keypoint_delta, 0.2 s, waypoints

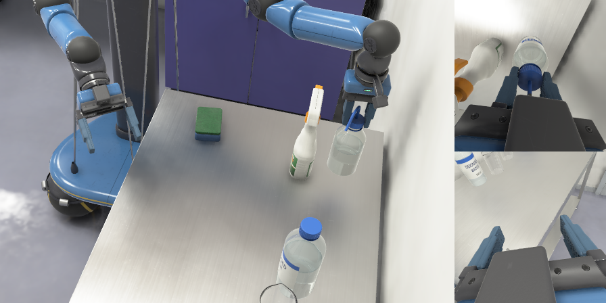R -180 949 918, 39 42 -82, -90 0 -43, 94. L 362 915 992, 0 100 0, 99 0 -10, 38. Camera 1075, 5 72 69, 100 -7 0

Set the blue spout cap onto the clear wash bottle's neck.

R501500499500501500500501500 L500505500460501494540501505
